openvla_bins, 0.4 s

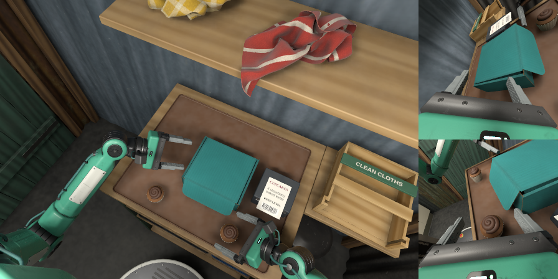R 63 274 800, -75 -16 64, 59 -62 52, 110. L -81 47 846, 92 15 37, -30 87 39, 84. Base. Camera 901, 1 -47 -88

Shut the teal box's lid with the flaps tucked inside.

115 125 140 128 128 128 255 128 128 128 128 128 128 194 128 128 128
